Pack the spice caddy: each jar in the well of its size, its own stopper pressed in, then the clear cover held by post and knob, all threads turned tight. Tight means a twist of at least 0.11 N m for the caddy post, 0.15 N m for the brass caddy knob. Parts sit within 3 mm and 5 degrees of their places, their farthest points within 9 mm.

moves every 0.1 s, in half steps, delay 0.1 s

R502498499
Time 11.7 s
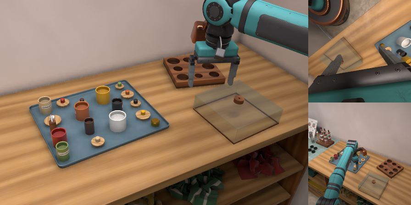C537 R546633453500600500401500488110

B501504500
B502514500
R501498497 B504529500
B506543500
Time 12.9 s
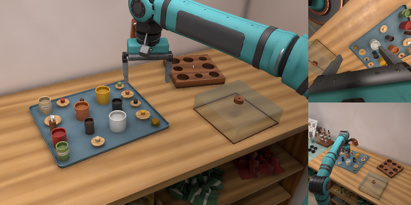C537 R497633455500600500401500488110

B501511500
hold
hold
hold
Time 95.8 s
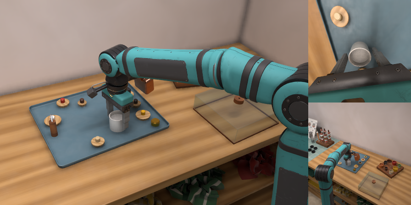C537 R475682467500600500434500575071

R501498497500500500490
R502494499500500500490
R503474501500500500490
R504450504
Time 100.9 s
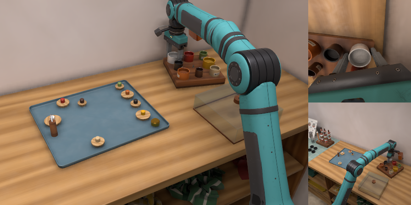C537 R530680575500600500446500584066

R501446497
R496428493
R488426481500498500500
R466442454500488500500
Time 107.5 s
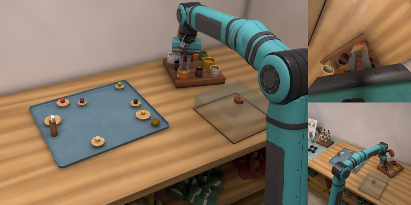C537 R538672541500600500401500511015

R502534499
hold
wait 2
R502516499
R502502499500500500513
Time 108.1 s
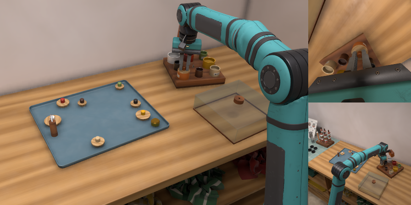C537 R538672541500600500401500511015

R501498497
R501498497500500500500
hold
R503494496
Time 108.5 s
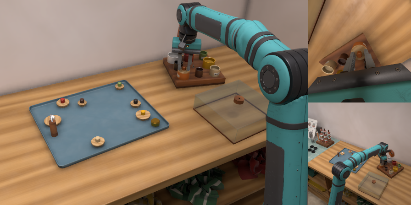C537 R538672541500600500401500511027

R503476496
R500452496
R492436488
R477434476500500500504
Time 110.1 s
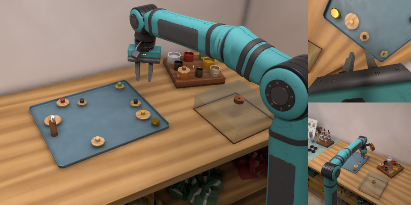C537 R495664503501600500401501510032

R476552474
R489538487
R497518495
hold
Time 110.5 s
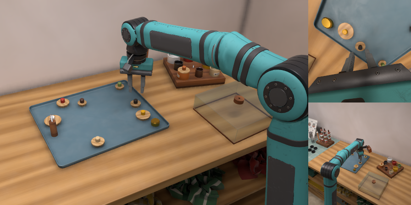C537 R490673498500600500401500511032

hold
hold
hold
R502526499
R500552500
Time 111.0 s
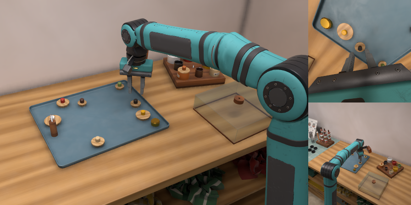C537 R490673498500600500401500511032

R500566500
R500560500
R502538499
hold
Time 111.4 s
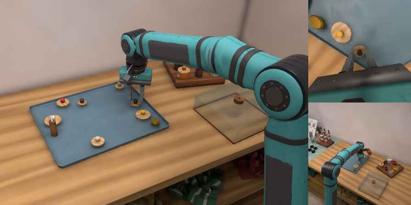C537 R490683499500600500401500511032

hold
R502498499500500500468
hold
hold
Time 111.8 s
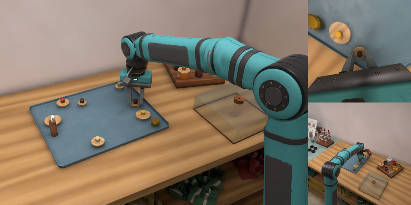C537 R490685499500600500401500511020

hold
R503494496
R504474498
R504448500501502502500
R513412512501508502500
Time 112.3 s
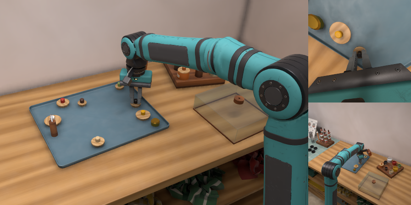C537 R490683499500600499401500511014

R522390527500514500500
R541386551500518500500
R557398574500522500500
R573422593500522500500
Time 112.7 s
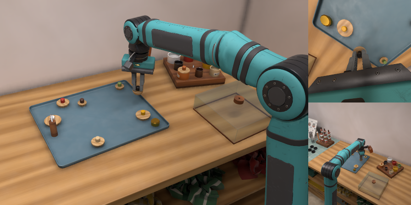C537 R492670502500600500401500516014

R581446605502524499500
R587468611502524499500
R589484614502524499500
R591492615502524499500
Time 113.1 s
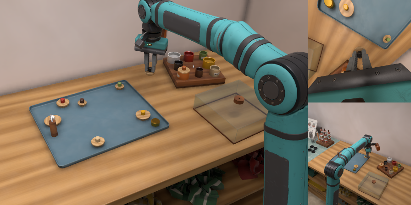C537 R504659518500600500404500529014

R591496615500524500500
R590498614500524500500
R588498613500522500500
R581500605502520499500
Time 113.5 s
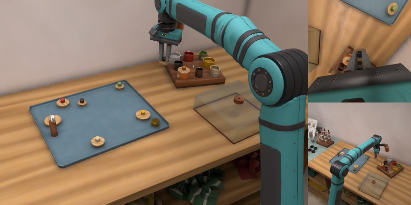C537 R518659537499600500409500542014

R573502593502518499500
R559506573502514499500
R547508557
R532512538
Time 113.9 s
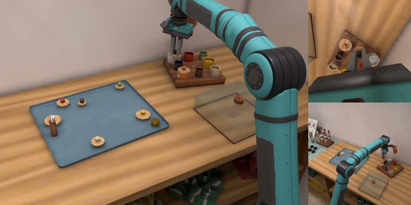C537 R530659553499600500414500551014

R521510523
hold
hold
R502500499
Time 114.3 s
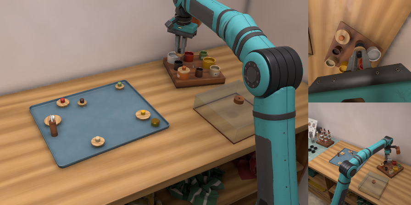C537 R534661558500600500415500552014

hold
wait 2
R501518497
R499538498
R499550498
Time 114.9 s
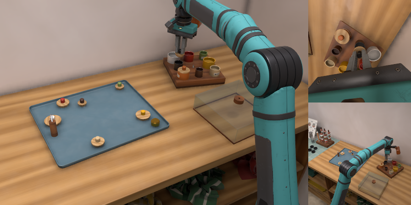C537 R534662558500600500415500552014

R500550500
R501544497
R502538499500502500500
R503536496
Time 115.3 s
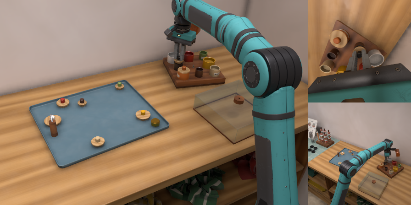C537 R534671558500600500415500552014

R502534499
R502534499
hold
hold
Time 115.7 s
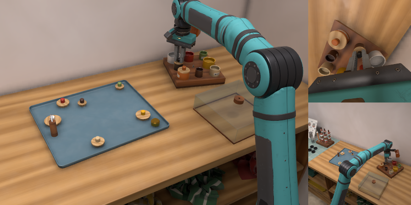C537 R534672558500600501415499553015

hold
R502516499
R502502499497500499513
R502498499
hold
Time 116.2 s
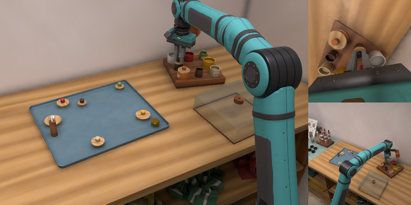C537 R534672558500600500415500553016

hold
R503494496
R501474497
R500452496
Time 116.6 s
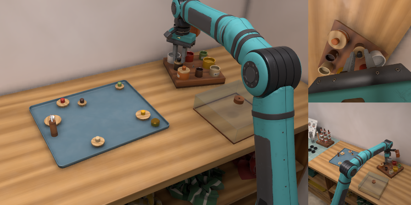C537 R534672559500600499415500553028

R486436489
R468438480502500499504
R434456462
R402474446500502500500
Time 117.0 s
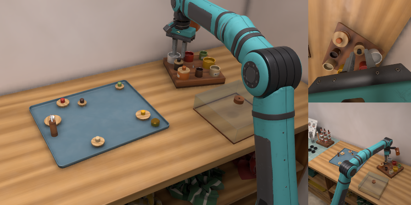C537 R531664557500600500415500553032

R377486434500504500500
R369492429
R366496428501506502500
R366496428
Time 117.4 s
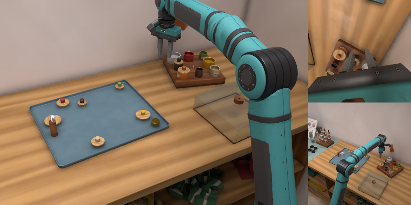C537 R515661548501600500416501554032

R368498428499506503500
R368502428
R370516428498504501500
R377532432500504500500
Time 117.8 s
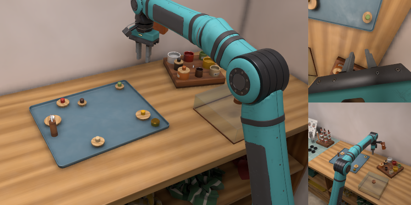C537 R490662536500600500418500557032

R401548445500504500500
R429558462
R462550479
R484536490
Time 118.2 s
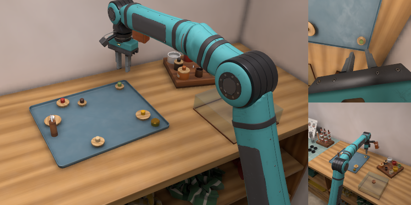C537 R475670527501600500419501558032

R495518494
hold
hold
hold
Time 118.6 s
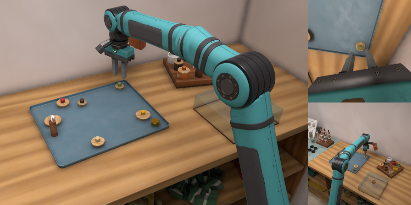C537 R473674527501600500419500558032

hold
R501524502
R499550503
R499566503
R500560500500502500500
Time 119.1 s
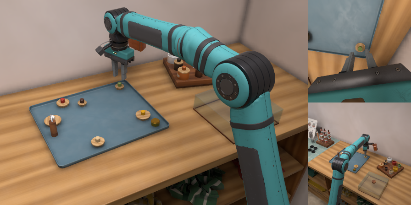C537 R473678527500600500419500558032

R502536499
R504518498
hold
R502498499500500500468
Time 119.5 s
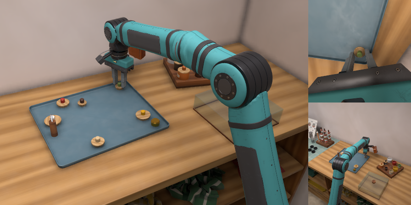C537 R473685527500600500419500559032

hold
hold
hold
R504494498
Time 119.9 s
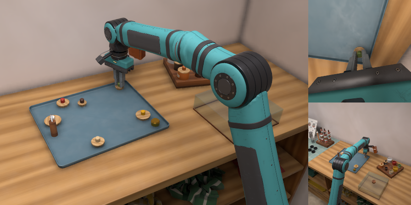C537 R473685527501600500419500559015

R504474498
R506448499
R517412507501502502500
R533390517501504502500
R559386533501506502500
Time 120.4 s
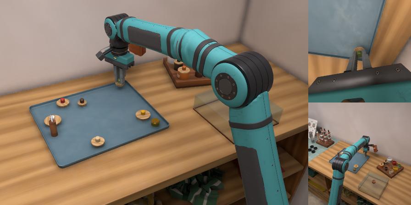C537 R473679527500600500419500559015

R581398547500508500500
R603424558500508500500
R614448566499508498500
R623470571500508500500
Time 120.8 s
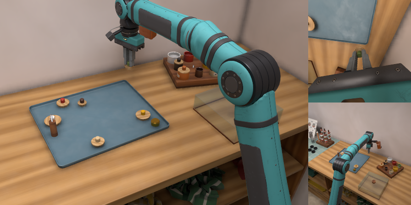C537 R484663534500600500422500562015

R626484573500508500500
R629492574500508500500
R629494574502508499500
R629496574501510497500
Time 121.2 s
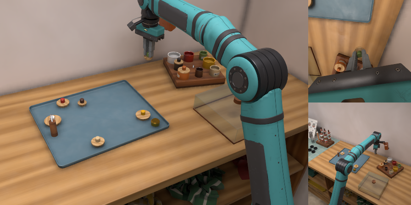C537 R503659546499600500425500566015

R629496574502510499500
R629498574500510500500
R627498575500508500500
R626498573500508500500
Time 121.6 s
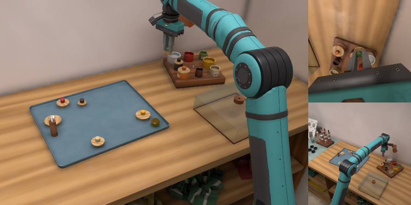C537 R524659558500600500428500570015

R626498573502508499500
R625496572502508499500
R623500571502508499500
R610504564499506498500
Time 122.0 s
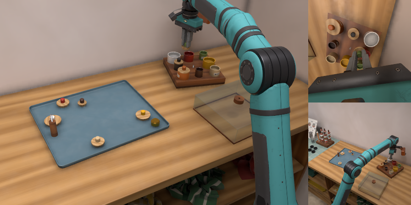C537 R544659571499600500431500573015

R595508555499506498500
R575514543
R556518532
R536520518
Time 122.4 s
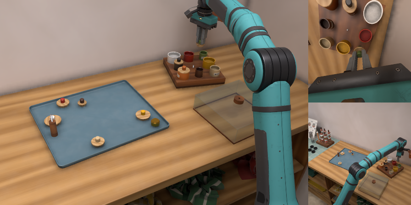C537 R560660580500600499434500575015

R521516510
R508510503
hold
hold
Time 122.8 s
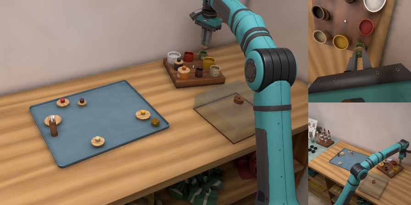C537 R565664583500600500434500575015

R501498497
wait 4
R498496496
hold
hold
